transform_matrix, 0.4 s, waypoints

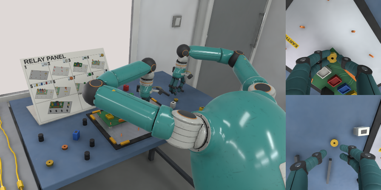R 512 -156 63, 1 0 -100, -18 98 0, 30, tips 0 -24 146, 12 23 147, -12 23 147. L 444 122 46, 0 0 -100, -71 71 0, 13, tips 0 15 145, 12 -14 146, -12 -15 146. Base. Camera -303 712 623, 70 -54 -46, -58 -81 8
right matrix: -0.984 -0.179 0.010 0.512 -0.179 0.984 0.003 -0.156 -0.010 0.001 -1.000 0.063; gripper: 0.030; thumb: 0.000 -0.024 0.146; index: 0.012 0.023 0.147; middle: -0.012 0.023 0.147
left matrix: -0.705 -0.709 0.002 0.444 -0.709 0.705 0.003 0.122 -0.003 0.001 -1.000 0.046; gripper: 0.013; thumb: 0.000 0.015 0.145; index: 0.012 -0.014 0.146; middle: -0.012 -0.015 0.146
base: 0.000 0.000 0.000

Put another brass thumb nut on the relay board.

right matrix: -0.984 -0.180 0.009 0.512 -0.180 0.984 0.003 -0.156 -0.009 0.001 -1.000 0.063; gripper: 0.031; thumb: 0.000 -0.025 0.146
left matrix: -0.994 0.109 0.004 0.447 0.109 0.994 0.000 0.121 -0.004 0.001 -1.000 0.046; gripper: 0.000; thumb: 0.000 -0.007 0.133; index: 0.012 0.003 0.139; middle: -0.012 0.004 0.138
